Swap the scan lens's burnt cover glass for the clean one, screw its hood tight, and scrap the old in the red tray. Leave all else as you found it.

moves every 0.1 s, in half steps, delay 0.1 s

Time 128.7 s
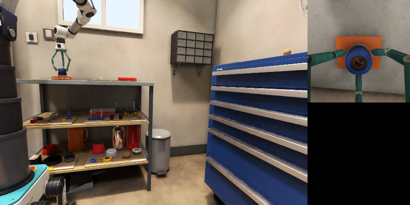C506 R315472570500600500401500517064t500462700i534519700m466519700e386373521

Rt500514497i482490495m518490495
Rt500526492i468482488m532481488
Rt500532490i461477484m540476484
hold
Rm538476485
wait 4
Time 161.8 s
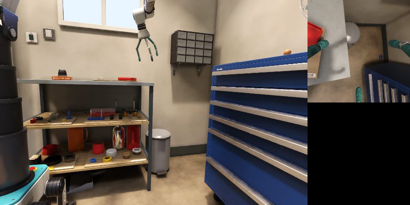C506 R493447552527590534592487462149t500419700i570540700m430540700e482374438

R596496490507534506500
R571496491506526504500
R540496494
hold
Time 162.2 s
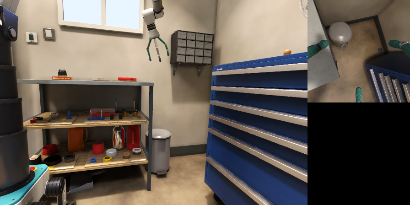C506 R510447550530590532583492445149t500419700i570540700m430540700e483374437

R503496497
hold
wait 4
R495494498
hold
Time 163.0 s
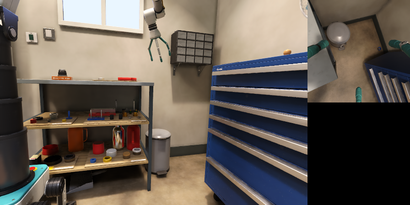C506 R512447550531590531582492443149t500419700i570540700m430540700e483374437

hold
hold
hold
R473500497501500502500
R445502495501500504500
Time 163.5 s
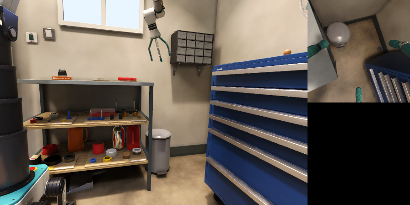C506 R511447550531590531582492443149t500419700i570540700m430540700e483374437

R411504495502500506500
R389506494503500507500
R372506494503498507500
R363508493503498509500
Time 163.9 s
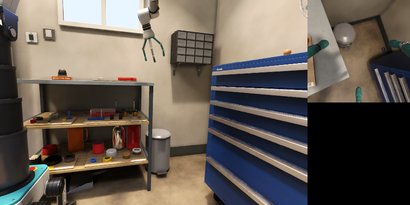C506 R497448550528590533582495443149t500419700i570540700m430540700e483373437

R361508494503498509500
R361510492503498509500
R361510492503498509500
R359508493503498509500
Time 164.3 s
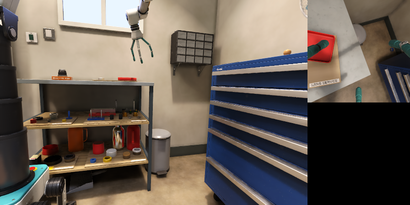C506 R475450550524591535583500444149t500419700i570540700m430540700e482373439

R359508495502498510500
R359508495502496510500
R359510495502496510500
R362510491503498509500
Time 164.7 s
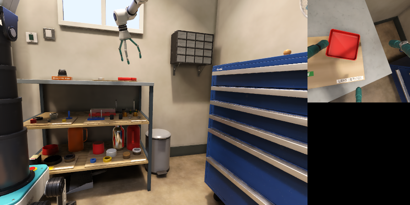C506 R451452550518591537584505445149t500419700i570540700m430540700e481373445

R371508492503498509500
R383506494503498507500
R404504495503498507500
R428504495
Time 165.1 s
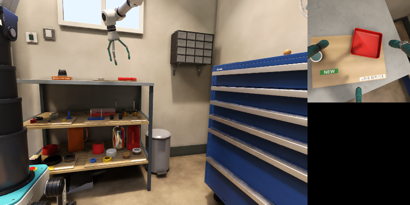C506 R430454549514591539584510446149t500419700i570540700m430540700e479373454

R456502495
hold
hold
hold
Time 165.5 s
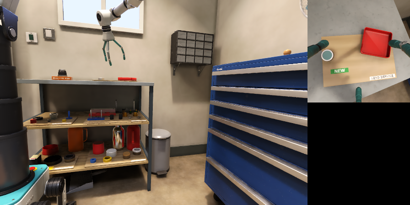C506 R423454549512591539584512447149t500419700i570540700m430540700e477374459

hold
B500499500
B500495501
B499489502
B498482503
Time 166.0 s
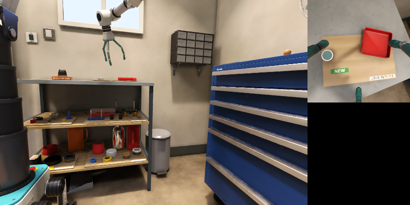C506 R423454549512591539584512447149t500419700i570540700m430540700e478374460

B498476503
B498471504
B498466505
B498461506
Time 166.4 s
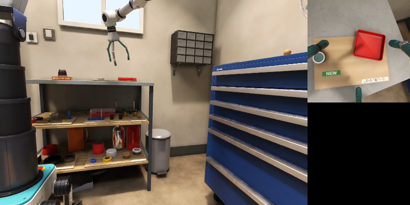C506 R433454552512591539584512448149t500419700i570540700m430540700e486374461

B497456506
B497451507
B496447508
B496443509
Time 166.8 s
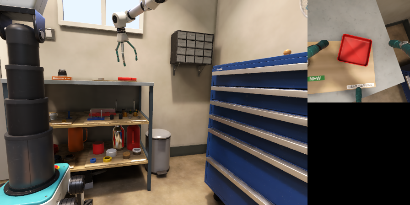C506 R448454556511591540585512449149t500419700i570540700m430540700e503374466

B496440509
B497438509
B496436509
B496434510
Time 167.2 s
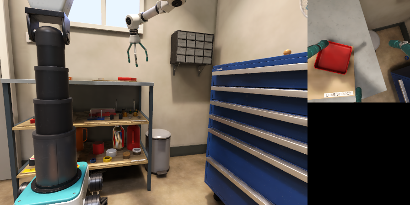C506 R470455562510591540587512452149t500419700i570540700m430540700e526374474

B496432510
B496431510
B495431510
B496432510
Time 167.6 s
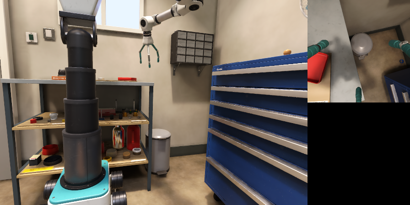C506 R493455570509591540588512454149t500419700i570540700m430540700e551374484

B496433510
B496435510
B496437510
B496439509
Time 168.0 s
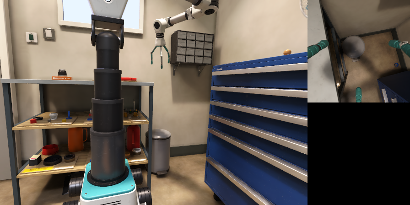C506 R516455578507591540589512457149t500419700i570540700m430540700e576374494

B496442508
B496446508
B497450508
B497454507
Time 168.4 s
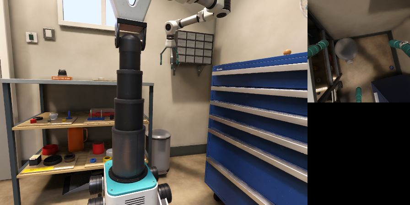C506 R535455586506591540590512459149t500419700i570540700m430540700e598374503

B498459506
B498464505
B498470504
B498475504
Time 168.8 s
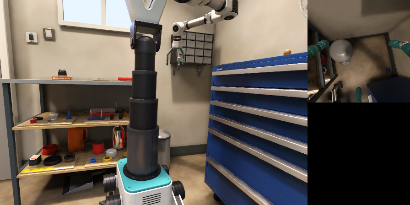C506 R548455592506591541591512460149t500419700i570540700m430540700e613374511

B499481503
B499487502
B499493501
B500494502
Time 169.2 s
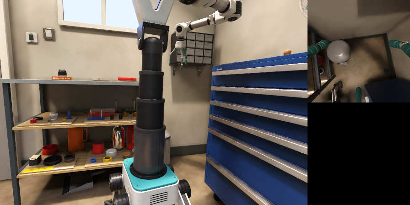C506 R554455594505591541591512461149t500419700i570540700m430540700e621374514

B503486505
B507473509
B510459513
B512451516
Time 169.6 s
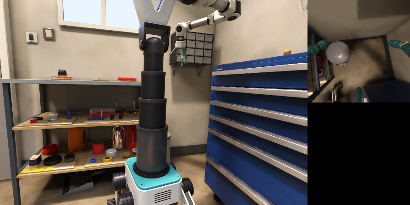C506 R555453598505591541592511463149t500419700i570540700m430540700e625374519

B512450517
B511456516
B508467512
B504482507
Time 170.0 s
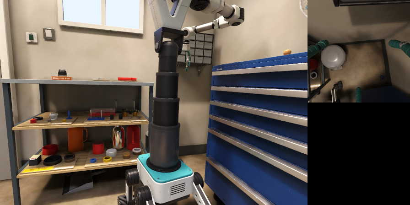C506 R568456614502591540594512467149t500419700i570540700m430540700e639374536

hold
hold
hold
hold
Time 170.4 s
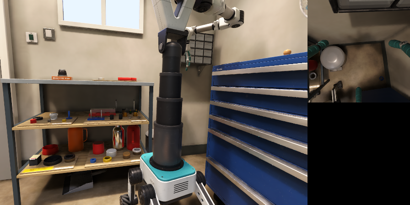C506 R567454615503591541594512468149t500419700i570540700m430540700e640374542

hold
hold
hold
hold
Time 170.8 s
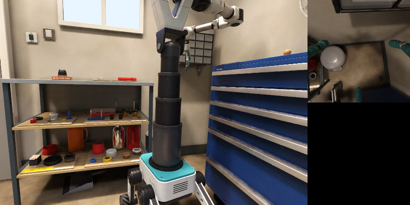C506 R567454615503591541594512468149t500419700i570540700m430540700e641374541

hold
hold
R503520501t500502500i498499500m502499500 B500500500
R508546505497500499500t500507500i493496500m507496500
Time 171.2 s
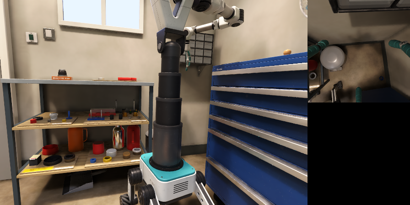C506 R568455615503591541594512468149t500419700i570540700m430540700e641374541

R514580510494500500500t500511500i490494500m510494500
R516600515491500499500t500511500i490494500m510494500
R519616516491500499500t500511500i490494500m510494500
R520624518493500498500t500511500i489494500m510494500
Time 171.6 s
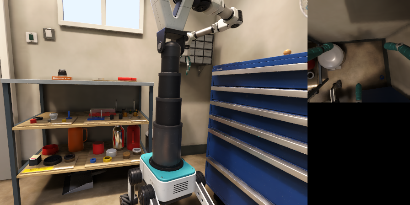C506 R570468617503593538594510467124t500431700i559534699m441534700e640376542

R521628518494500500500t500511500i489494500m510494500
R521628518494500500500t500511500i489494500m510494500
R521628518492500501500t500511500i489494500m510494500
R521628518491498499500t500511500i490494500m510494500e459538539
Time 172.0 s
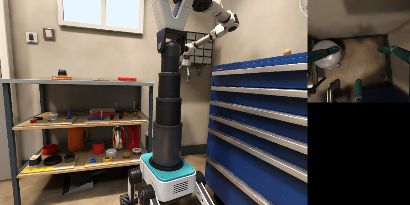C506 R574489621503594533594508467093t500446700i545526699m454526700e636380547

R521628518491500499500t500512500i490494500m511494500e458538537
R521626518493498498500t500512500i490494500m511494500
R521628518493500498500t500512500i490494500m511494500
R521628518493500498500t500503499i497498499m504498499
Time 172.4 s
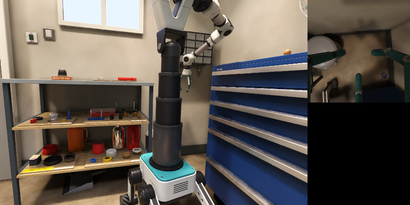C506 R577511624504596528594506467062t500462700i532518700m468518700e629387554

R522628520492500501500t500510497i487493497m513493497
R522626520492500501500t500504500i497498500m503499500
R522626520494500500500t500508499i492495499m508495499
R521626518493500498500t500498502i503502502m496502502
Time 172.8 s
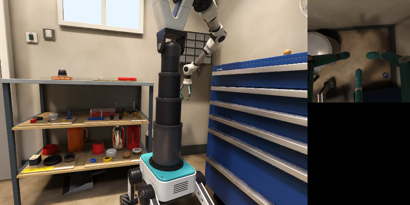C506 R581533627504597522594504466043t500471699i523513698m477514699e619398559

R518618515493500498500t500499501
R518604513
R514584510497500499500m499501500
R511564507498498501500
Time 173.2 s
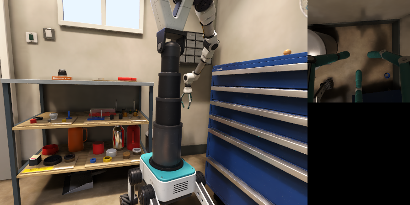C506 R585553630504598518594502466046t500470700i525515700m474515700e607414560

R506538504
R503516501500500500500
hold
hold
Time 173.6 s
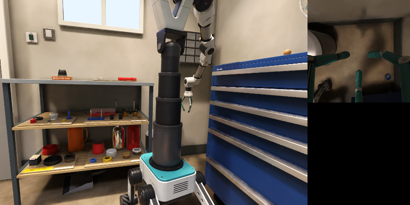C506 R586560631504599516594502467046t500470700i525515700m474515700e600423559

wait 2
R499498496
R499506496e497516499
R498520494e497530499
R498534494e499546498
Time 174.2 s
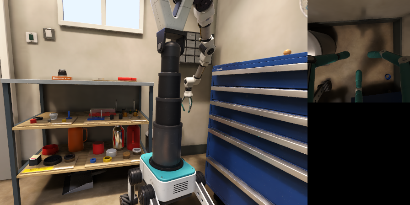C506 R586560631504599517594502466046t500470700i525515700m474515700e600423559

R499548496e496560495
R500560496e491574493
R500564496e489576493
R499558496e492570496
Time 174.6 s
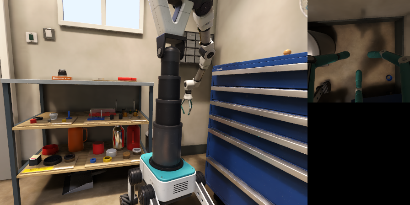C506 R586568631504599517594501467046t500470700i525515700m474515700e600431558

R499550496e500560500
R499548496e503558501
R499550496e503560501
R499552496e501562502
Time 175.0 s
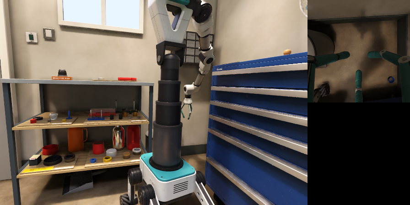C506 R586578630504599517594501466046t500470700i525515700m474515700e600441558

R499552496e501562502
R500552496e501560502
R500548496e503556503
R499546496e503556503
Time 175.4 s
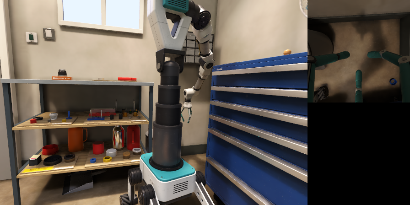C506 R586588630504599517594501467046t500470700i525515700m474515700e601450559

R499544496e504554505
R499546496e504556505
R499546498e504556505
R497544499e506556504
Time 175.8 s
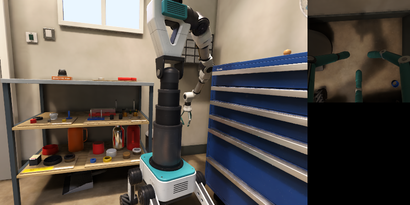C506 R586596630504599517594501467046t500470700i525515700m474515700e602458560

R497540499e508552505
R497532499e515544507
R498518501e513532506
R498504501e509520501
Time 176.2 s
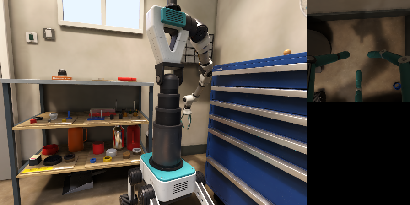C506 R586604630504599517594501466046t500470700i525515700m474515700e604466561

R498496501e499510498
hold
hold
hold
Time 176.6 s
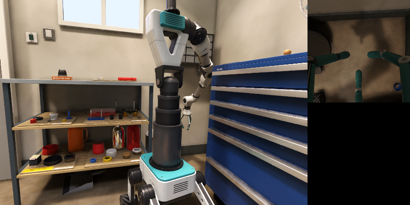C506 R586604631504598517594502467046t500470700i525515700m474515700e606467561

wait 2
R499502496
R500512496e497522499
R500524494e500534500
R500536494e503544503
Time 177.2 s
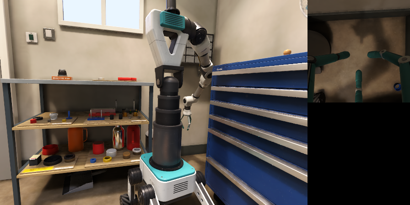C506 R586605631504598517594502467046t500470700i525515700m474515700e606468561

R500546494e501552504
R500556496499500498500e495562504
R500562494e496566506
R500562494e498566507
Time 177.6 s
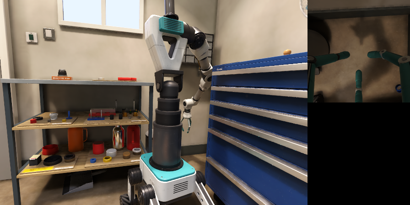C506 R586613630505599516594501466046t500470700i525515700m474515700e606475562

R500556496e503560509
R501552497e505556509
R500552496e503556509
R500550496500500500500e503554509
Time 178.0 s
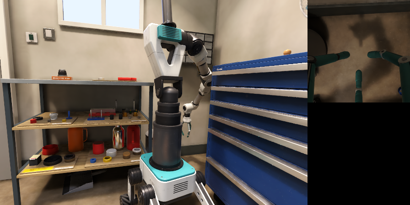C506 R586624629505599516594500467046t500470700i525515700m474515700e607484563

R500548496e503554509
R499546496e504552511
R499548496e506552511
R499550496e504556511
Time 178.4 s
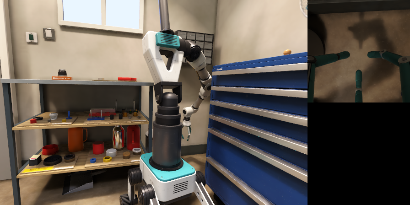C506 R587632629505599516594500467046t500470700i525515700m474515700e609492565

R501550497e504556511
R499548498500500500500e504554511
R499546498e507552512
R499550498e504556511
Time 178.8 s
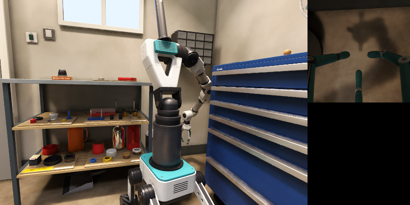C506 R587641629505599516594500466046t500470700i525515700m474515700e610500567

R499550496e504556511
R499550498e504556511
R499550498e504556511
R498548501e504556511
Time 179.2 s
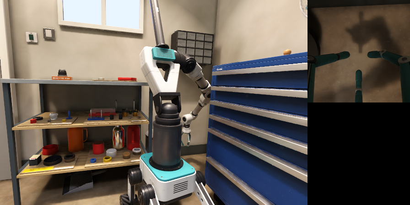C506 R587650628505599515594500467046t500470700i525515700m474515700e612508569

R497548499e504556511
R498546501e504554511
R498550501e502558510
R497548503e502556510
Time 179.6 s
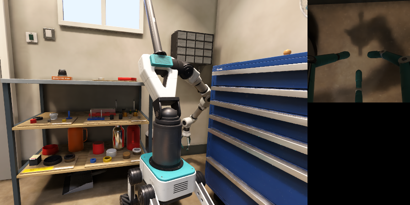C506 R587659629505599515594500466046t500470700i525515700m474515700e613516570

R497542503503500501500e505552509
R498530505e507544508
R495518504e506534504
R496506506503500501500e503524501
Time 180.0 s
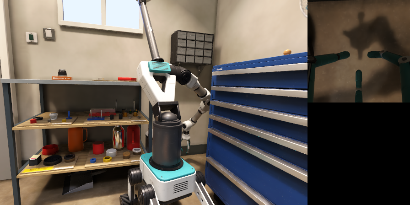C506 R586667629505599516594501466046t500470700i525515700m474515700e615523572

hold
R497498499
hold
hold
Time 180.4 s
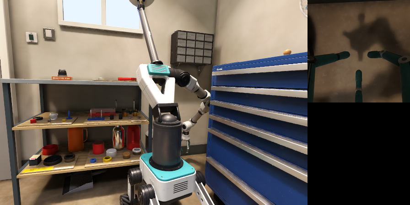C506 R586667631504598517594502466046t500470700i525515700m474515700e616525572

B501497500
B503485499
B506469498
B508456497
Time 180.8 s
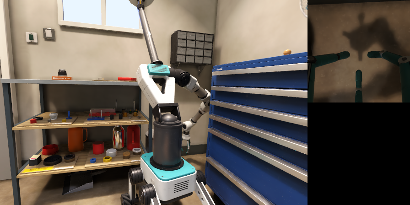C506 R589666633505598517594501466046t500470700i525515700m474515700e617525573

B509451497
B508456497
B506470498
hold
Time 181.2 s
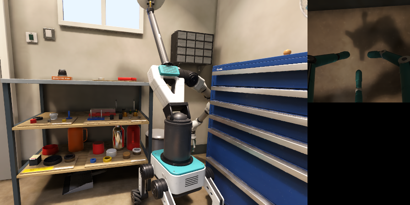C506 R606669643504599517594502465046t500470700i525515700m474515700e634526583

hold
hold
hold
hold
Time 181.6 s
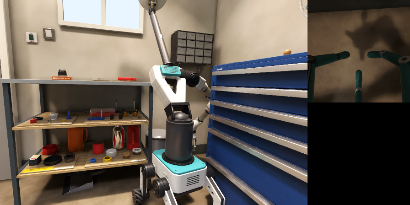C506 R606667644505598517594501466046t500470700i525515700m474515700e636525585

hold
hold
hold
hold
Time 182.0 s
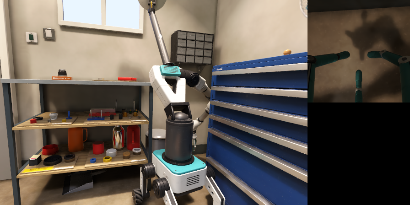C506 R607668644505598517594502465046t500470700i525515700m474515700e636525585

hold
R500498496
R508508486
R523522470499500496500
R543542448498500494500e494514496
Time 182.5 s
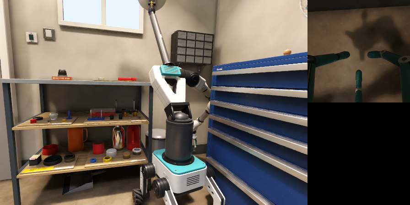C506 R608668643505598517594502465046t500470700i525515700m474515700e636525585

R561558424499500492500e492516496
R583570401498500490500e493516494
R602574379498500488500e495520491
R621574359496498489500e495520487
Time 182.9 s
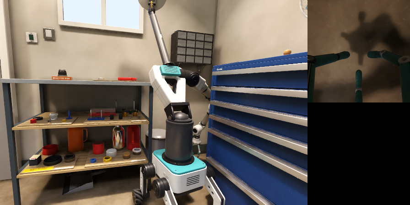C506 R618678630509598516594497465046t500470700i525515700m474515700e636527584

R633566346494494489500e497520486
R643552338492492490500e498520484
R648538334490490491500e498518484
R648520336491488493500e499518485
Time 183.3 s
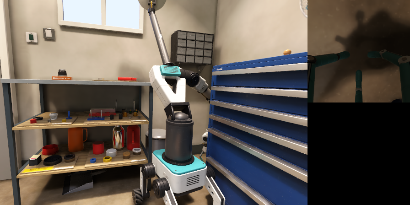C506 R640690605514598513594490469046t500470700i525515700m474515700e636529582

R644504346490488495500
R635490358489488498500
R622480376487488499500
R606474395487488499500
